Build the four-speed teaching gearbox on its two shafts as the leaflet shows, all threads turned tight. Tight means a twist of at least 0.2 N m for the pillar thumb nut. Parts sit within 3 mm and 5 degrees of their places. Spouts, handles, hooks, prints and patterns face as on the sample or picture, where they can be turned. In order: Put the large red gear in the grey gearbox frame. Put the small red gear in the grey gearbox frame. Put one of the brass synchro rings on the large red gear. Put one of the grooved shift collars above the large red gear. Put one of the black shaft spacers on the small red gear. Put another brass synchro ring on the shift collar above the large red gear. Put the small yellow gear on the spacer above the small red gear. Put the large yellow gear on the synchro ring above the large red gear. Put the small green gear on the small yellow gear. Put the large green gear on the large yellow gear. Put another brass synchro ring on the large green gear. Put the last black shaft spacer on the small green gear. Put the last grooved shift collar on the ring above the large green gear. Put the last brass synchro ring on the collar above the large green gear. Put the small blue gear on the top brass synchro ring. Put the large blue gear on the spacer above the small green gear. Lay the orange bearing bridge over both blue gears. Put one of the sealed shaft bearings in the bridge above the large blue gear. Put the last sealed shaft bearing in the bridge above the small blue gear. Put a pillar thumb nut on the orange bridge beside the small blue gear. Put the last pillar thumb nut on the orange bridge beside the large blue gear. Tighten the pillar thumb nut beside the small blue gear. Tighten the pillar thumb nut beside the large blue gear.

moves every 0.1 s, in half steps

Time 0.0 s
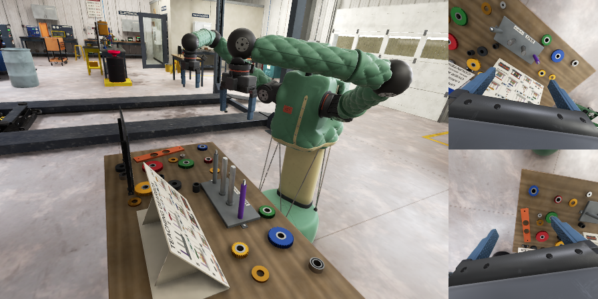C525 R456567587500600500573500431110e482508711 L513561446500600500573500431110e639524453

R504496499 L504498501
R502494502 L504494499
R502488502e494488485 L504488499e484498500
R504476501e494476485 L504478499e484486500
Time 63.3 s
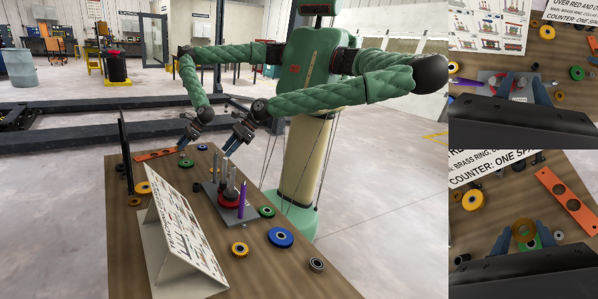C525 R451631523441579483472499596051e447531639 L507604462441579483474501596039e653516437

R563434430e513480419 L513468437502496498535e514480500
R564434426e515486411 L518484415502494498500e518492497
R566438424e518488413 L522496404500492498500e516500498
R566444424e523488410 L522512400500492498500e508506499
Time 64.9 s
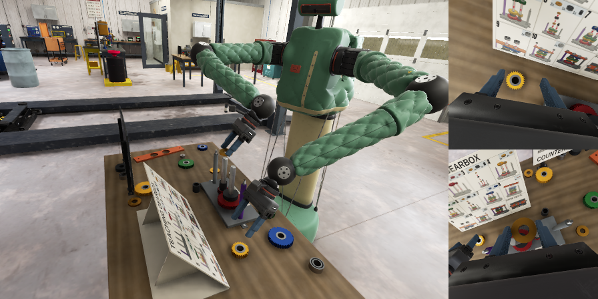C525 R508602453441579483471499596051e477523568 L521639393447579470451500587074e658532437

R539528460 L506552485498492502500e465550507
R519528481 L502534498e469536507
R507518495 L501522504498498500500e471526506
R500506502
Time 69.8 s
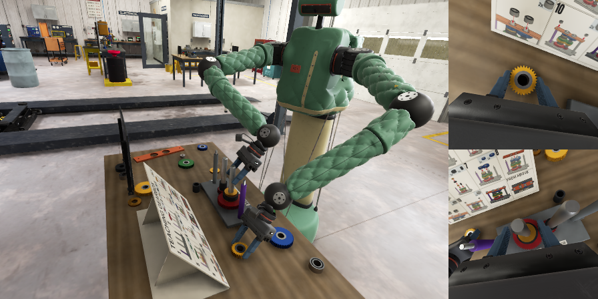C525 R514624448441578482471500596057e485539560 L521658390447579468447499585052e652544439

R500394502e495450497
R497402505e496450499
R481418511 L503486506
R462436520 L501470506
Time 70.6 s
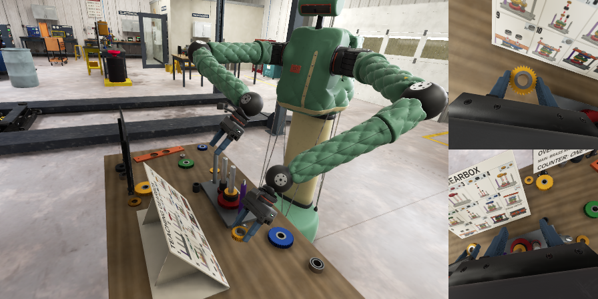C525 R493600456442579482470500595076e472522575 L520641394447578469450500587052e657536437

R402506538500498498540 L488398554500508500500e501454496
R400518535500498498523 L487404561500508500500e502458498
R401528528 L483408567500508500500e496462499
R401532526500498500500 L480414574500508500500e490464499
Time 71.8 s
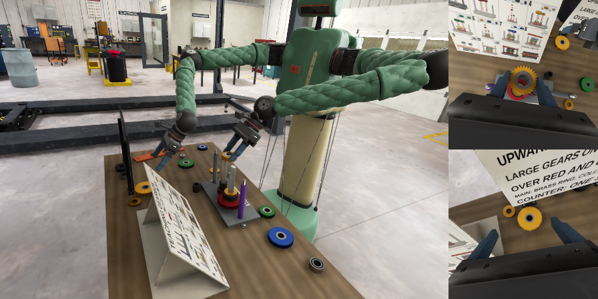C525 R436626469444580478464500593110e458534599 L509601444444580478465501593052e658513437

R433572498498494502500 L484494601e458516502
R445572494498494502500 L489508591500504502500e452522505
R465570497498494502500e524562472 L493526566e460530504
R481556497e526550470 L496534541498502502500e468534503
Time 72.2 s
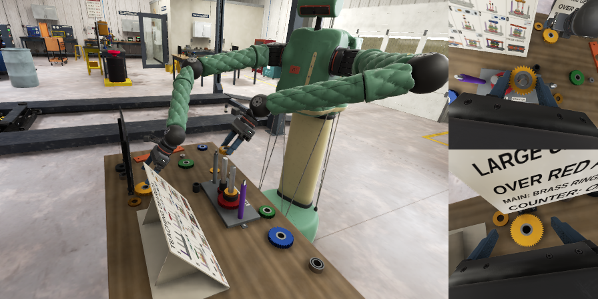C525 R423643468444579475459500591110e460544597 L506604463443579480467501594052e652516437

R494536499e524534470 L497528523e472528502
R503528504 L503524510e478526503
R500508502 L503508504
hold
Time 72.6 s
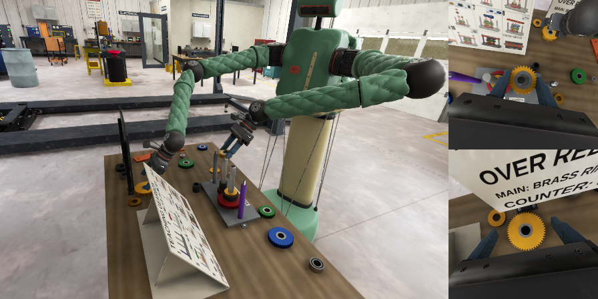C525 R422648468444579475459500591110e461548596 L506609465442579480468501595052e650519437

hold
L502496502
hold
hold
R500508502 L500502500
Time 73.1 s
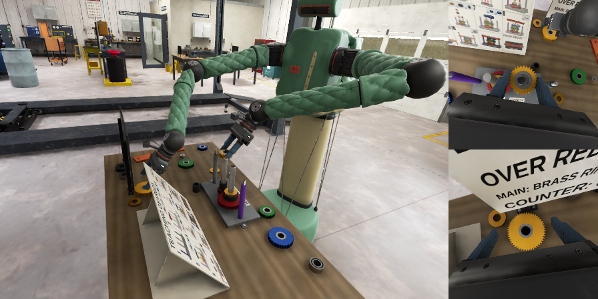C525 R422648468444579475459500591110e461547596 L506608465442579480468501595052e650519437

R501520504 L500508498
R501532504 L500512498502500500500
R501536504 L500514500
R501532504500498500500 L502518502
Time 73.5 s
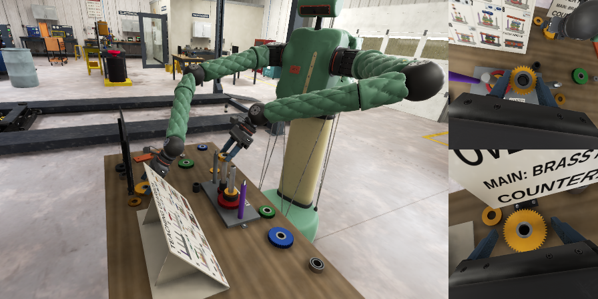C525 R422656468444579475459500591110e463552595 L506612464442579481468500595052e650521437

R501522504 L502528502500498502500
R500508502 L500546502e480534503
L501562504e473544506
L503572504e475548506
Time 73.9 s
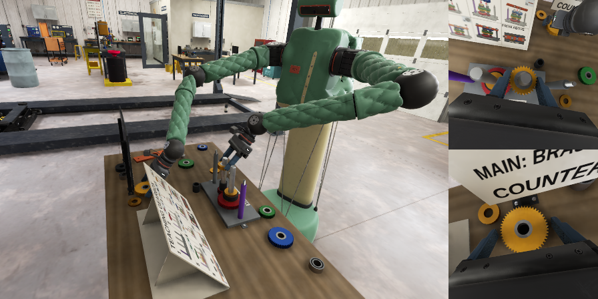C525 R422658468444579475459500591110e464554594 L506624464442579480467499594052e649528438

L502576502
L503566504
L500546502500500500500
L503530504
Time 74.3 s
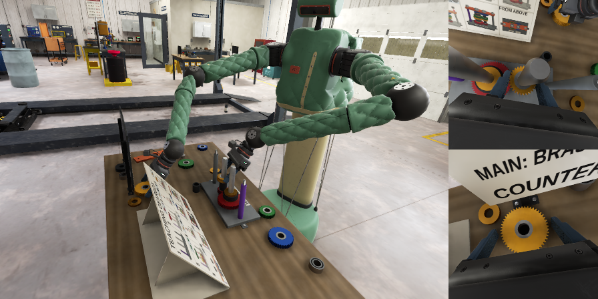C525 R422658468444579475459500591110e464554594 L506637464442579480467499594052e647538439

L502516502e480512505
L502504502
hold
hold
hold
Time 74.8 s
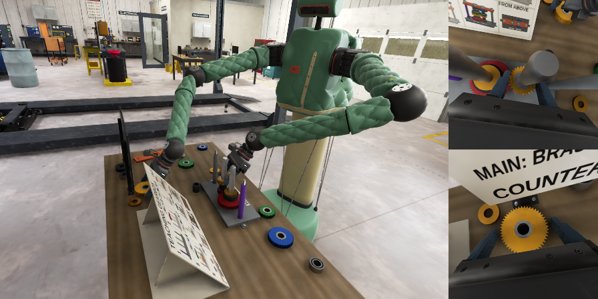C525 R422658468444579475459500591110e464554594 L506639464442579480467499594052e646539439

R501496504500500500466 L500498502500500500510
L500498502500500500505
hold
hold
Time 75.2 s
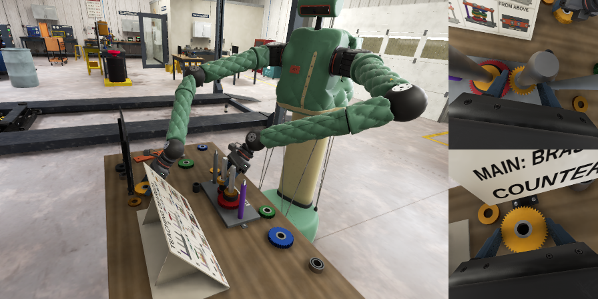C525 R422658468444579475459500591089e464554594 L506639464442579480467499594057e646539439

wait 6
L501498504
hold
L501496504
hold
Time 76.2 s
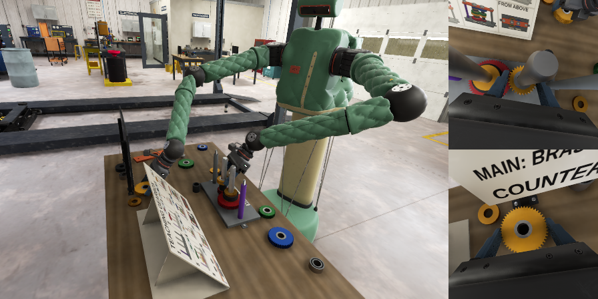C525 R422658468444579475459500591089e464554594 L506639464442579481467499594057e646539439

hold
R502486502 L509488505
R505470503500502500500 L517476508
R517446506500506500500 L530456514
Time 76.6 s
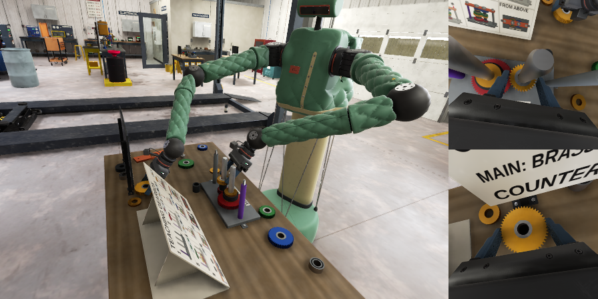C525 R422656468444579476460500592089e463553595 L508636465442579481467499594057e648538439

R538428509500510498500e499472490 L543438518e529468492
R571424514501518496500e502472484 L554430512e537460493
R593432517501524494500e507480479 L559432502e545462491
R603446515501526494500e512492472 L557452476e550468495
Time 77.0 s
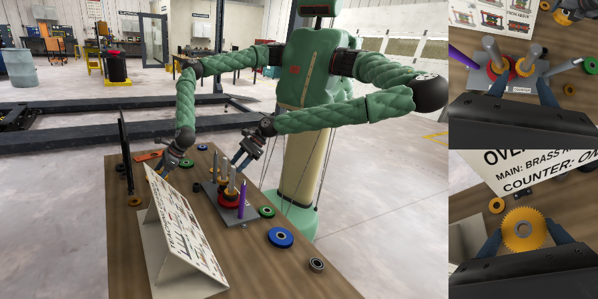C525 R437643471444582484473500596089e461545596 L519623466442579480467499594057e659530437

R607454515501528492500e516496467 L553464448e552470497
R606452509501526494500e519496463 L554474426e556472496
R601444502502524498500e522494458 L555474417e559472502
R592432491500518502500e525486450 L559474417e557474502
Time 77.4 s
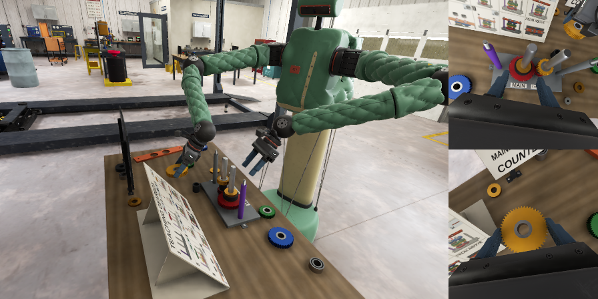C525 R459634472446584496491499600089e463542592 L531618449442579481467499594057e674523436

R584422482499514506500e530482443 L560474414e555474506
R575416473498514512500e537480436 L559472417e548474507
R572414469498514514500e542476429 L559474417e541476506
R576414469498516516500e549474422 L558474415e544478508
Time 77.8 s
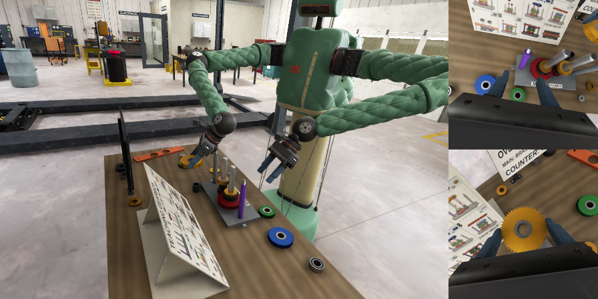C525 R472620467440580500500499600089e468536582 L541613433442579481467499594057e689517438

R579416470500518514500e553476422 L560474413e542480508
R585422470499516510500e556482425 L558472415e538482509
R588428467499514504500e558486427 L558472415e529486508
R596440464498510500500e562494428 L557474419e527490508
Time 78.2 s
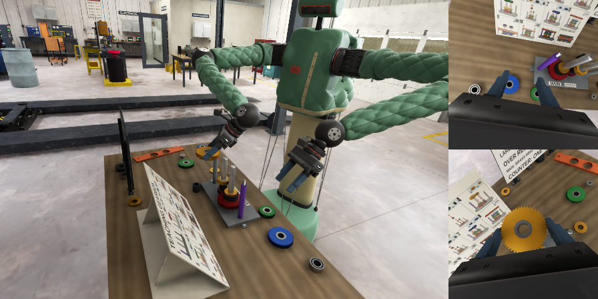C525 R491605459435576508512500599089e476530569 L555608411442579481467499594057e702513440

R597456460500506498500e566504428 L554474424e519494505
R595474458499504496500e567512434 L547478433
R585490461497502494500e566518436 L537482448
R564510470 L524486468
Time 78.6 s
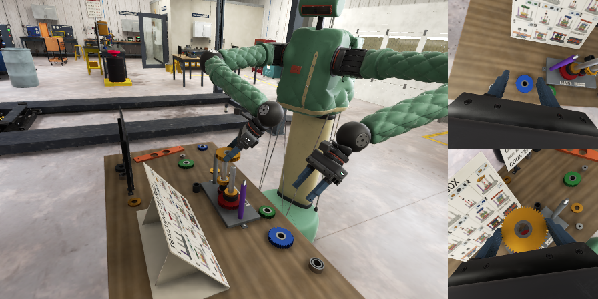C525 R510602450439578509515500599089e487530557 L564604397442579481467499594057e709511443

R542522484500498498500 L514490484
R519522493 L505492495
R506516501
R503506504
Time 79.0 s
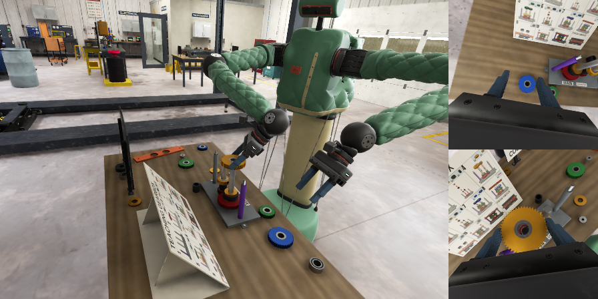C525 R514608448439579509514500599089e491534554 L565603395442579481467499594057e710511443

hold
hold
hold
hold
hold
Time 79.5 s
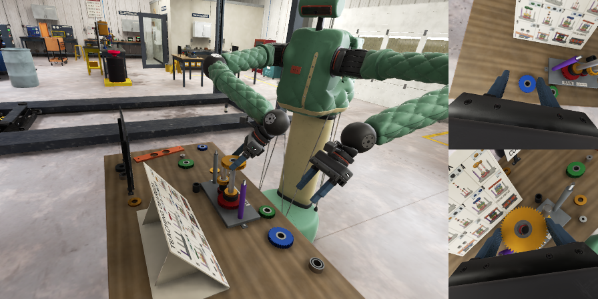C525 R514608448439579509514500599089e491534554 L566604395442579481467499594057e710512443

R499492504
L499496506
hold
R503490504
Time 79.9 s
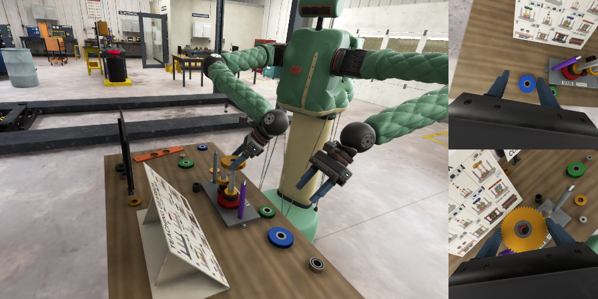C525 R514608448439579509514500599089e491534554 L565604396442579481467499594057e710512443

hold
hold
R501498506
R501506506
R503510506
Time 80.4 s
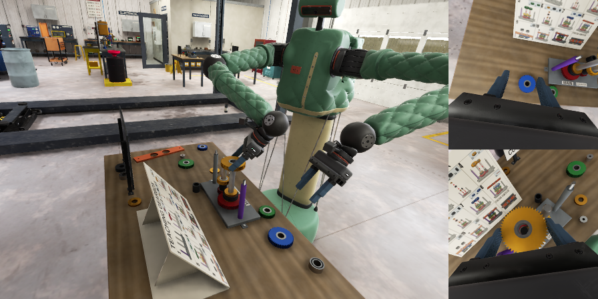C525 R514610448439579509514500599089e491535554 L565604396442579481467499594057e710512443

R503510504
R502516502
R501526504498500500500
R501542504
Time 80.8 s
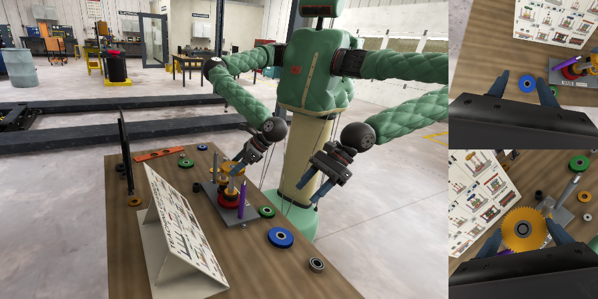C525 R514615448439579509514500599089e492538554 L565604396442579481467499594057e710512443

R501558504
R501568504
R501572504
R501560504
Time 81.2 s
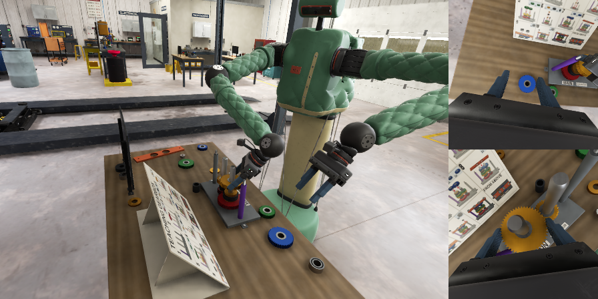C525 R514632448439579508514500599089e495547553 L565604395442579481467499594057e710512443

R501544504
R501526504
R501514504
hold
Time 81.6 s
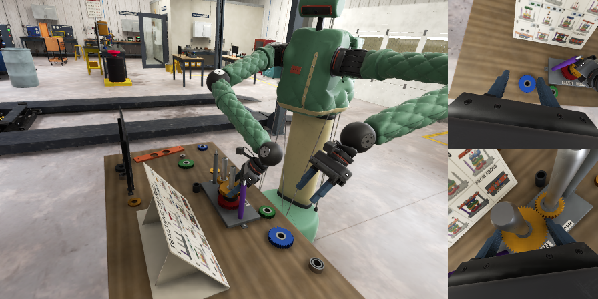C525 R514639448439579508514501599089e496552553 L565604395442579481467499594057e710511443

R501500504500500500510
R501496504500500500505
hold
L499496504
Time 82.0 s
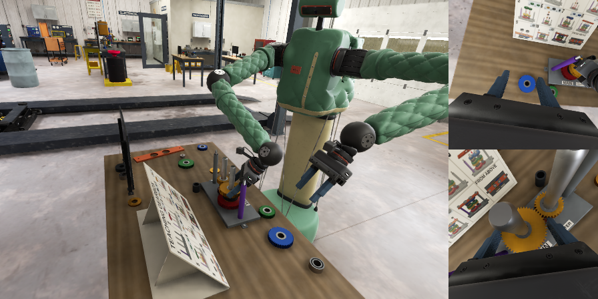C525 R514639448439579508514501599094e496552553 L565603396442579480467499594057e710511443

hold
hold
hold
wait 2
L501496504
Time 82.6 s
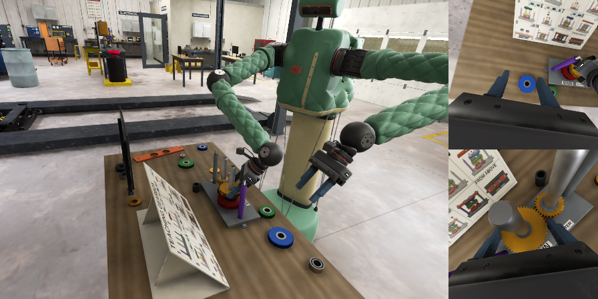C525 R514639448439579508514500599094e497552553 L565603396442579481467499594057e710512443

R498490502
R498478502
R500454502 L499500508500500500526
R503428504 L496506517500502500500
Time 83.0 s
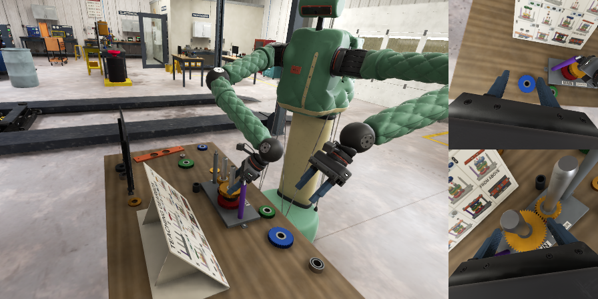C525 R514633448439579508514501599094e496550553 L565604396442579481467499594057e710512443

R501406504 L491520534500504500500
R499392504 L483536553500506500500e474528490
R497392507 L478550570500508500500e470542488
R495402507500498500500 L473560579498508500500e464540487
